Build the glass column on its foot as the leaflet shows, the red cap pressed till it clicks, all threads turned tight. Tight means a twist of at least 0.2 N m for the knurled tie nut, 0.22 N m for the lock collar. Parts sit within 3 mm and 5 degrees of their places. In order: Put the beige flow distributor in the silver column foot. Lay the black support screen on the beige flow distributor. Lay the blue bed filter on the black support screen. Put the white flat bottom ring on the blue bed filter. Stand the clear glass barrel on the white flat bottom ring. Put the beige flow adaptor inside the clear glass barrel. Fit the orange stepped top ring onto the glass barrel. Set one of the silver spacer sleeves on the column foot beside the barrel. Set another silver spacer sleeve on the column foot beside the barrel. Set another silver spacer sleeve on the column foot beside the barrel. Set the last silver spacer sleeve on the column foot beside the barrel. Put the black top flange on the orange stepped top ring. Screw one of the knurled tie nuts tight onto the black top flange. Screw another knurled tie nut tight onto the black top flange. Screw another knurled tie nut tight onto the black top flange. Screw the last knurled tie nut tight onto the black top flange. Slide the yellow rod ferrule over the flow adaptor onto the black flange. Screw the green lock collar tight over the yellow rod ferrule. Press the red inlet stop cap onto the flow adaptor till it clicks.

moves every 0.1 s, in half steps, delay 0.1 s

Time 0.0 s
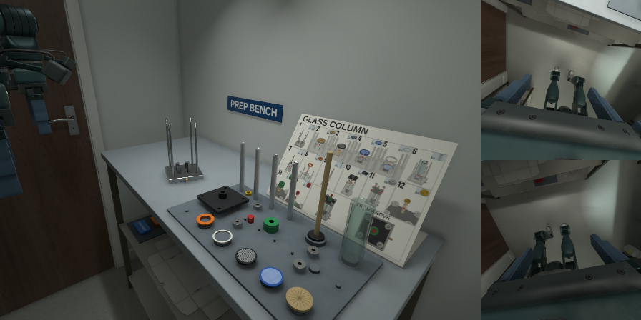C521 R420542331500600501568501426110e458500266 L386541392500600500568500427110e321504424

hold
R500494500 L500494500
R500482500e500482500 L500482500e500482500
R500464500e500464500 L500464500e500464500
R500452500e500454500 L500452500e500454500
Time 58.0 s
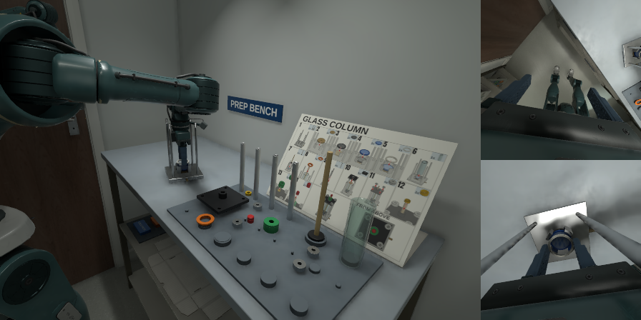C521 R448592475500600501538501407046e478521406 L348524469500600500597500475110e276487461

hold
R500500500
R500504502
R500508502
R500510500
R500508500
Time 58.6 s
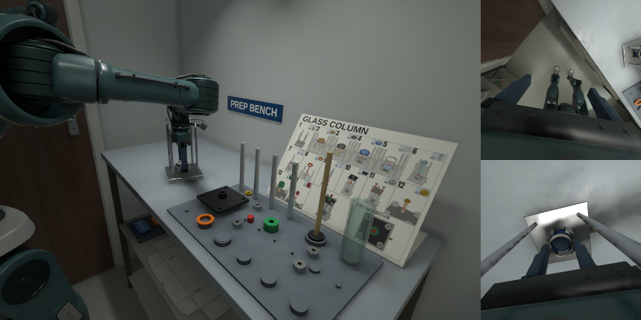C521 R448593475500600501538501407046e478521406 L348524469500600500597500475110e276487461

R500506502
R498506502
R498504498
R500504496
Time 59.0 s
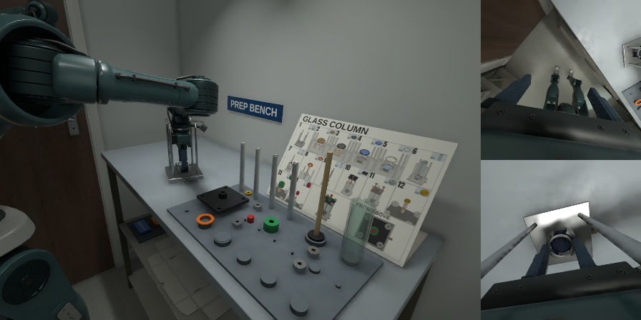C521 R448594475500600501538501407046e477522407 L348524469500600500597500475110e276487461

R502504496
R504502498
R504500502
R502502504
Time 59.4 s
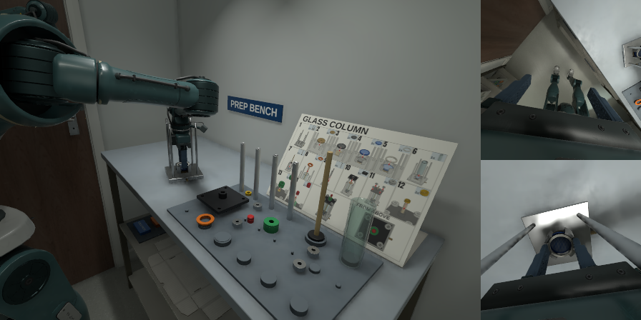C521 R448595474500600501538501407046e478522406 L348524469500600500597500475110e276487461

R500502504
R498502504
R500502502
R500504500
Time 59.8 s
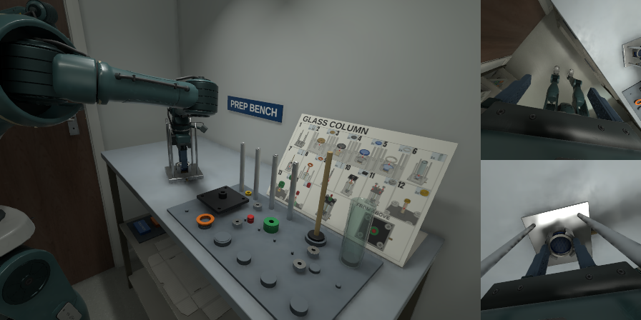C521 R448595475500600501538501407046e477522407 L348524469500600500597500475110e276487461

R502502500
hold
hold
R500502502
R500506502
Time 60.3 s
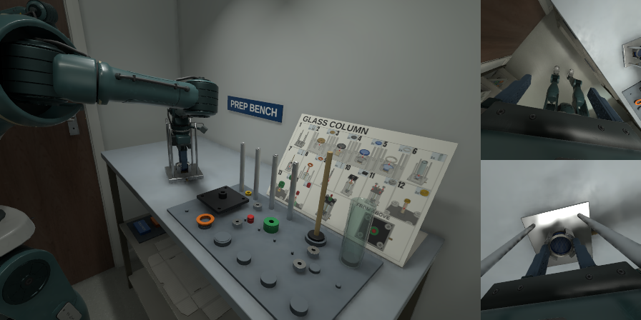C521 R448595475500600501538501407046e477522407 L348524469500600500597500475110e276487461

R500508502
R500508500
hold
hold
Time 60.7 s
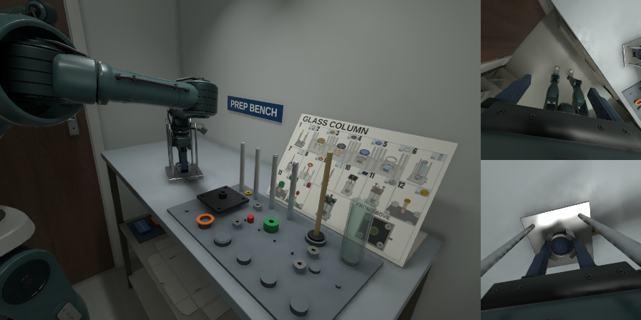C521 R448597475500600501538501407046e477523407 L348524469500600500597500475110e276487461

hold
R500502500500500500512
hold
hold
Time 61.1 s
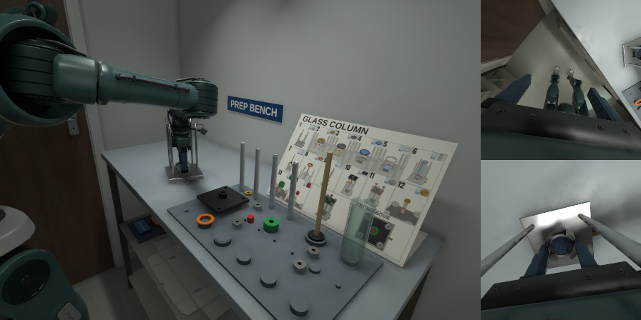C521 R448597475500600501538501407054e477523407 L348524469500600500597500475110e276487461

R500500500
R500498500
R500488500
R500474500
R500452500
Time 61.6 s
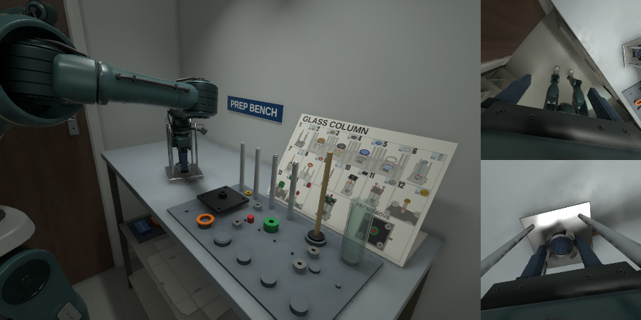C521 R448596475500600501538501407058e477523407 L348524469500600500597500475110e276487461

R500432500
R500410500
R502396496
R509396480
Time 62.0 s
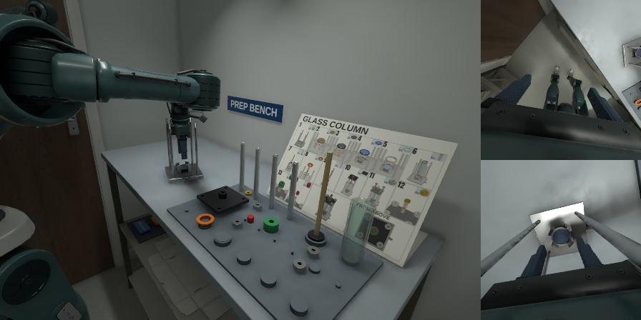C521 R448582475500600501538501407058e479517405 L348524469500600500597500475110e276487461

R519408459500502498508
R532434433500506496500
R543456415500506496500
R553472408500506496500
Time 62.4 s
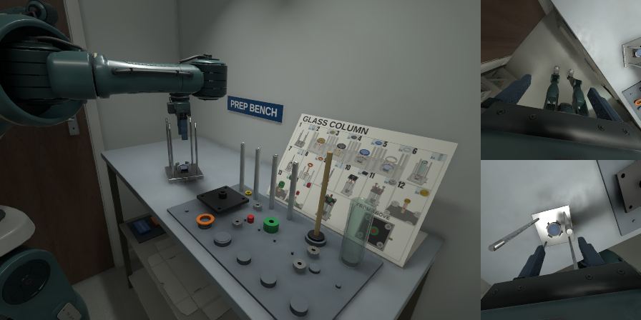C521 R452563467502600502536501407066e484510397 L348524469500600499597500475110e276487461

R561478410500508496500
R571480418500508496500
R577480421500506496500
R582480427500506494500
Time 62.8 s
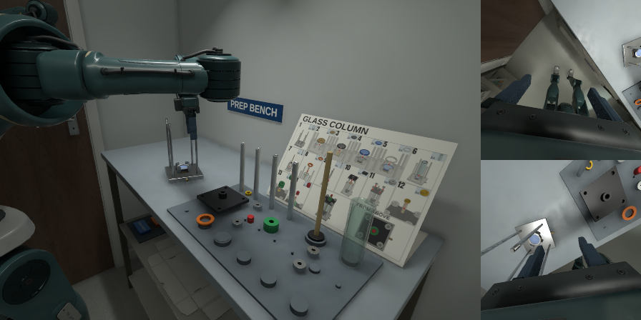C521 R465558448505600503531501405066e491508377 L348524469500600499597500475110e276488461

R584480427500508494500
R584478429500508496500
R584478429500506496500
R584480429500506494500
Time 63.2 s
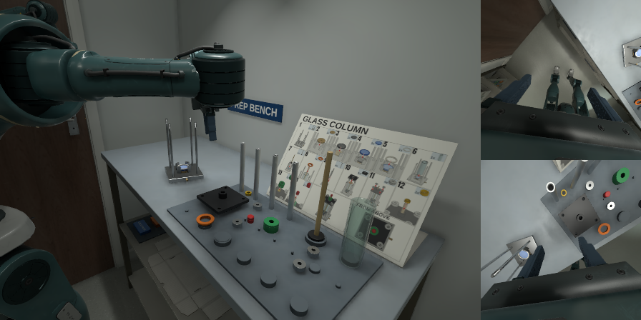C521 R482553433508600503526501404066e492508357 L348524469500600499597500475110e276488461

R584480429500508494500
R584478429500508494500e486506436
R584478429500508494500e486510444
R584478429500506494500e484510448
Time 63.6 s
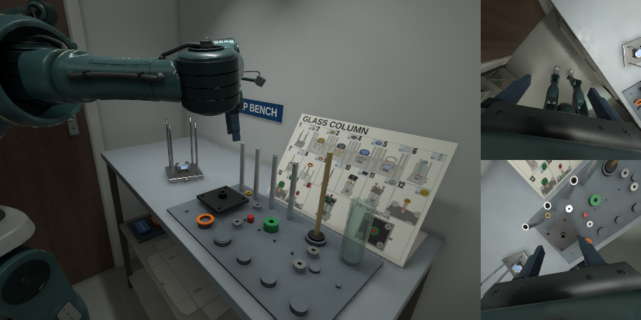C521 R501549417513599503521500402066e490508341 L348524469500600500597500475110e276488461

R584480429500506496500e485508456 Le500500502
R582480429500508496500
R584480429502508494500
R584480429500508494500
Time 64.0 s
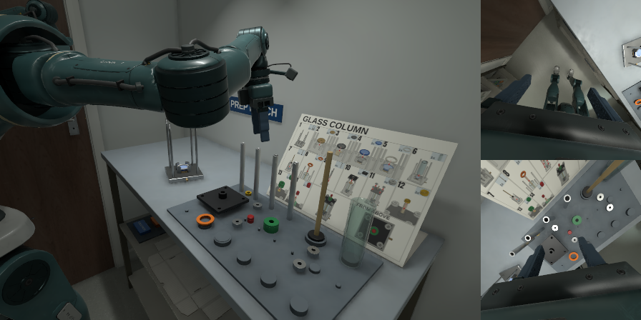C521 R519544402516599503516500401066e486510332 L348524469500600500597500475110e276488461

R584478429500508494500
R584478429500506494500
R584478429500506494500e498502496
R584480429500508494500e502504504
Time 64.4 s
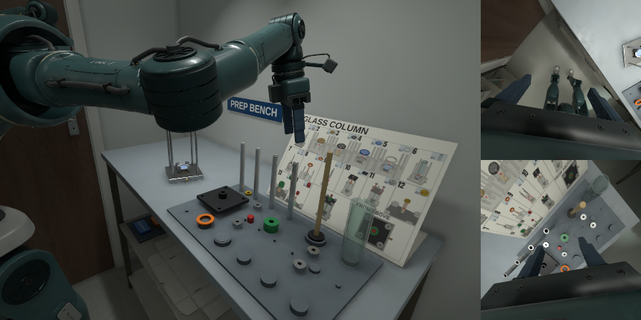C521 R536540387520598502511500401066e484510327 L348524469500600500597500475110e276488461

R582484431502508494500e504502508
R582500433502506494500
R578522435500506494500
R562556450500508494500
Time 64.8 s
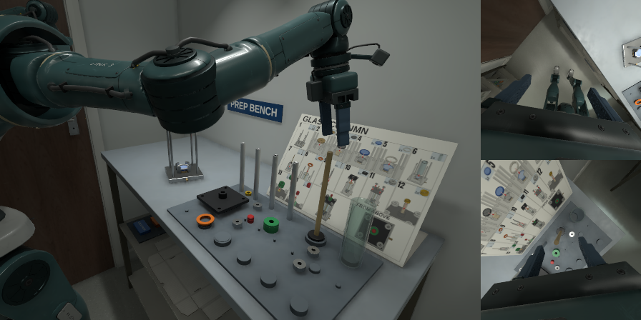C521 R554537372523597502506501400066e485510328 L348524469500600500597500475110e276488461

R549582462500508494500
R537584473500506494500
R529572477502504494500
R520552485502504496500e500508500
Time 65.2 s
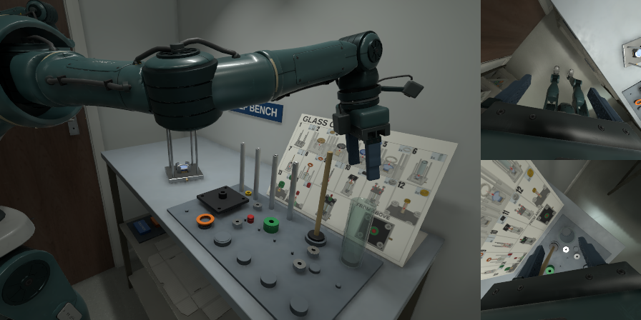C521 R565551363527596500501500400066e484510328 L348524469500600500597500475110e276488461

R512532490e500510502
R504514498
hold
R500500500
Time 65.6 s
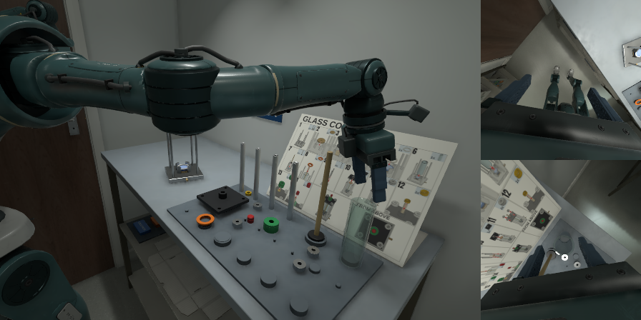C521 R568559360528596501499501400066e484511328 L348524469500600500597500475110e276488461

hold
hold
R500508500
R500518498
R500528496
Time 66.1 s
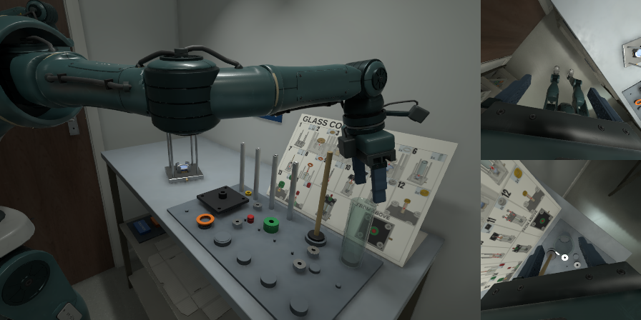C521 R568560360528596501499501400066e484511328 L348524469500600500597500475110e276488461

R502534496
R500536498
R500536500
R500534500
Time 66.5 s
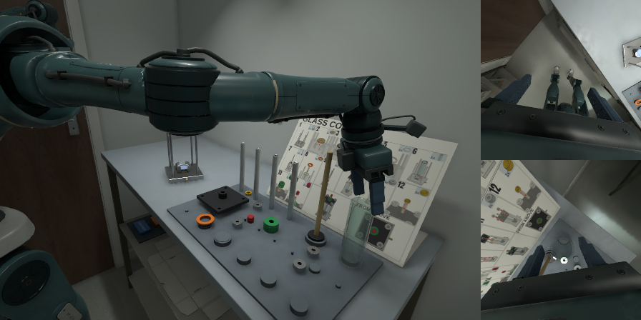C521 R568566360528596500499501400066e484512328 L348524469500600500597500475110e276488461

R500532500
R500528500
R500522500
hold
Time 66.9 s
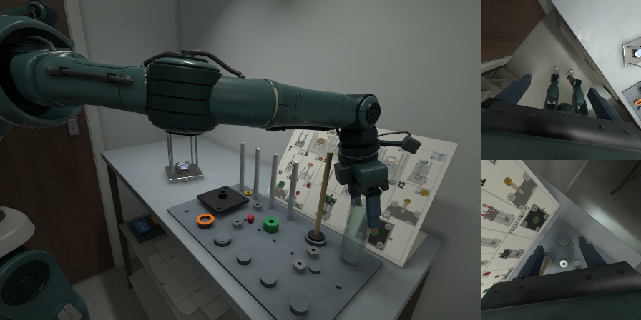C521 R569573360528596500499501400066e484512328 L348524469500600500597500475110e276488461

hold
R500500500
R500500500500500500496
hold
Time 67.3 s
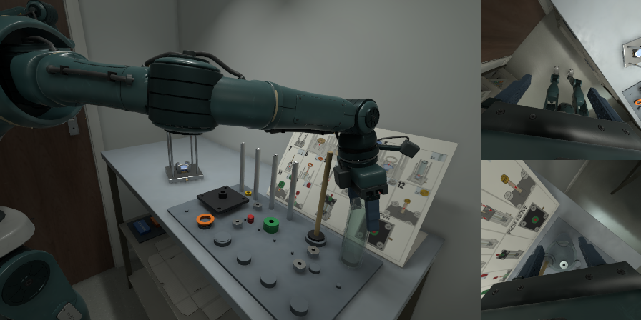C521 R568575360528596501499501400066e485512328 L348524469500600500597500475110e276488461

R500500500500500500496
hold
R500500500500500500496
hold
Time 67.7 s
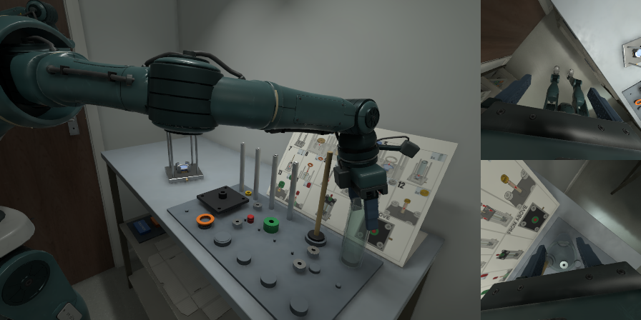C521 R569575360528596501499501400055e485512328 L348524469500600500597500475110e276488461

R500500500500500500496
hold
R500500500500500500496
hold
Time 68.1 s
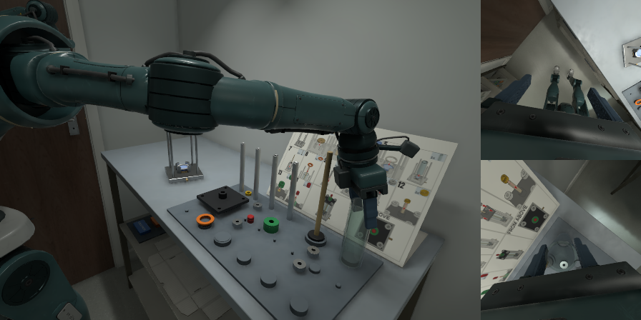C521 R569575360528596501499501400048e485512328 L348524469500600500597500475110e276488461

R500500500500500500496
hold
R500500500500500500496
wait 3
R500488500
R500474500
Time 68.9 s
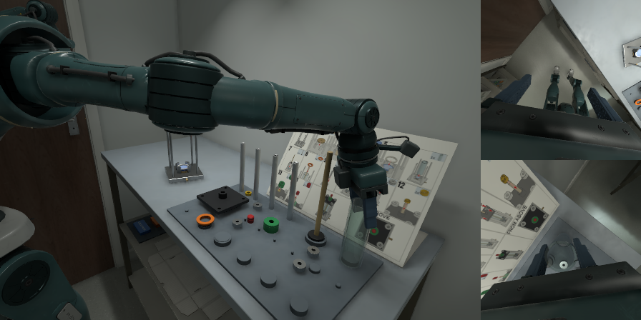C521 R568575360528596500499500400048e485512328 L348524469500600500597500475110e276488461

R498448500
R494424502500498500500e496502492
R476410505500494500500
R454404510500488500500
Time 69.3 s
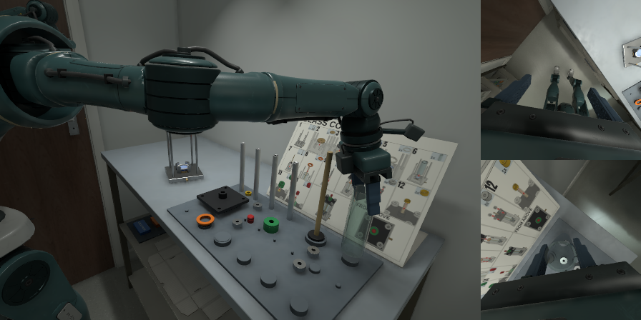C521 R568565360528596500500500400048e484511327 L348524469500600500597500475110e276488461

R436406512500482498500
R425414517500478500500e475506461
R413434521500478500500
R403454529500478500500
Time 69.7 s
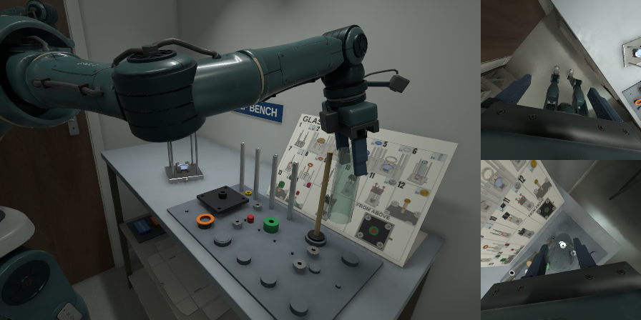C521 R556545362529596504512500401048e479512319 L348524469500600500597500475110e276488461

R404470549500478502500
R410476569500478502500e498504498
R421480585500478502500e510506514
R425482591500478502500
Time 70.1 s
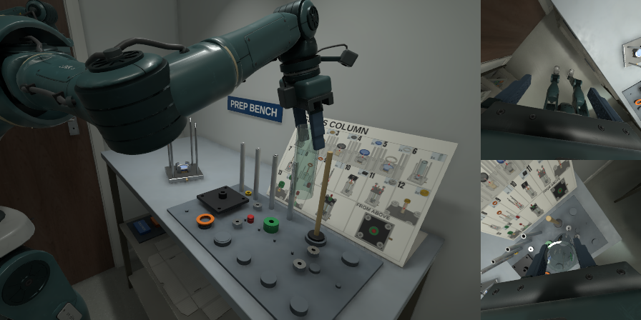C521 R536537372528596508527500404048e475512314 L348524469500600500597500475110e276488461

R427482592500478502500
R425480591500478500500
R425480591502476500500
R427480590500478500500e532496553
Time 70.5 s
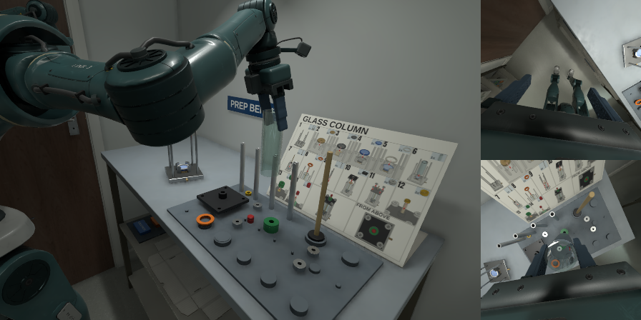C521 R521533390526596512542500409048e480511320 L348524469500600500597500475110e276488461

R427478590500478502500
R427478590500478502500
R427480588500478500500
R427480586500478500500
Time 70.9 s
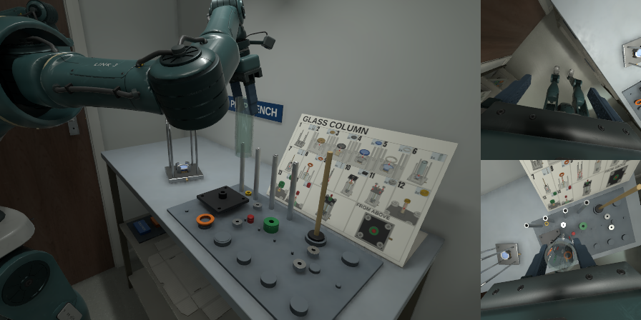C521 R505529410523596516556500417048e487509333 L348524469500600500597500475110e276488461

R429478588502478500500
R429478588502478500500
R427478588500478500500
R427478588500478500500e505476598
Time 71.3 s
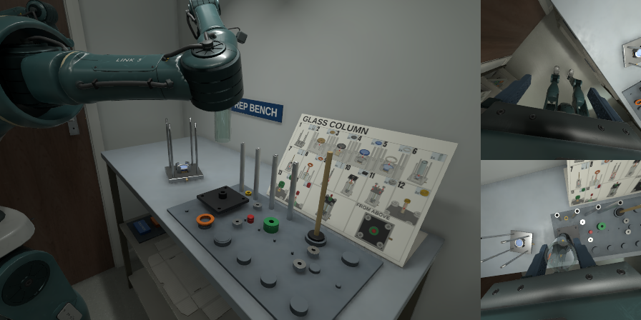C521 R489525428521596520569501427048e492506351 L348524469500600500597500475110e276488461

R427478588500478500500
R429478588502480500500
R427480586502478500500
R427480588502478500500
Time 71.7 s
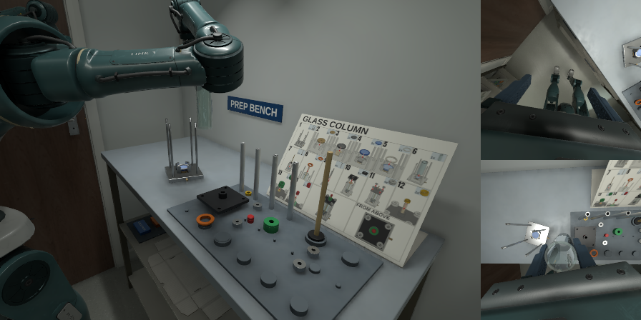C521 R474520447517596523579500439048e492501372 L348524469500600500597500475110e276488461

R427486588500478500500
R427492586500478502500e467472583
R435502578500480500500e468472565
R446506566502484500500
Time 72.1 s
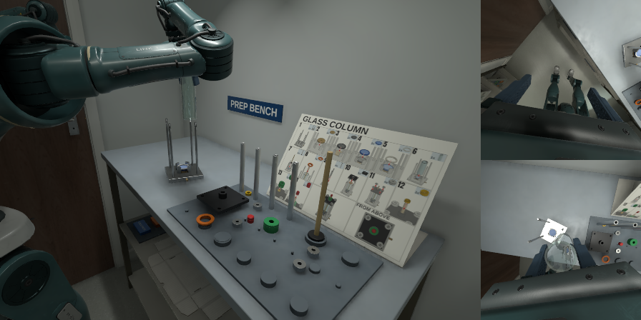C521 R458518465513596525588501452048e486497392 L348524469500600500597500475110e276488461

R461510545502490500500
R477508527500494500500
R490504512500496500500
hold
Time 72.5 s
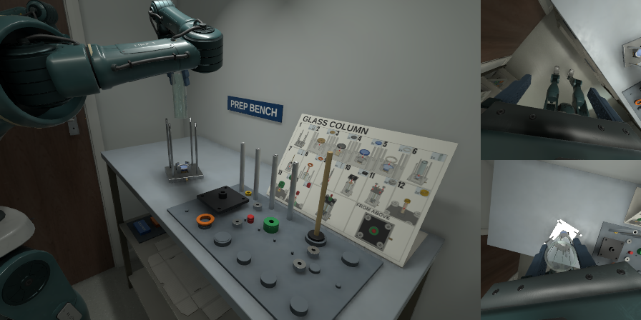C521 R449519476511596526592500460048e480495402 L348524469500600500597500475110e276488461

hold
hold
hold
hold
R500510498
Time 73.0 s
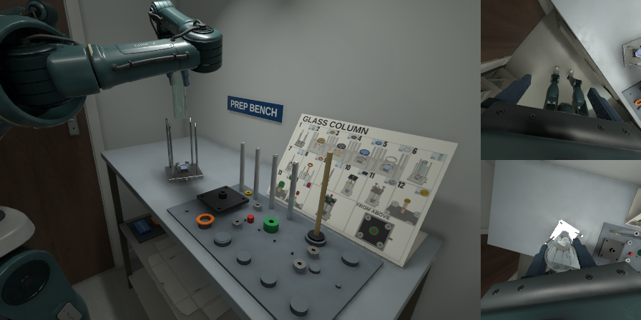C521 R449520476511596526592501461048e480495402 L348524469500600500597500475110e276488461

R500524498
R500548500
R500570500
R500588500
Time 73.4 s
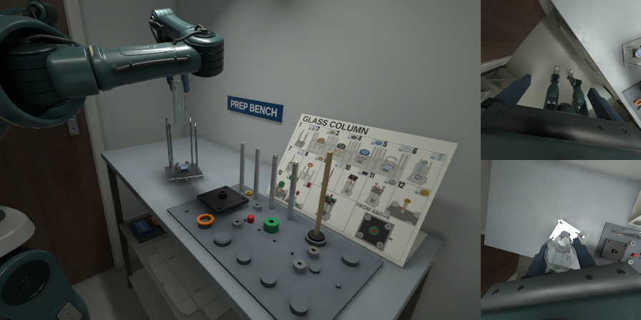C521 R449527476511596526592501461048e481497401 L348524469500600500597500475110e276488461

R500596500
R500600500
R500598500
R500592498
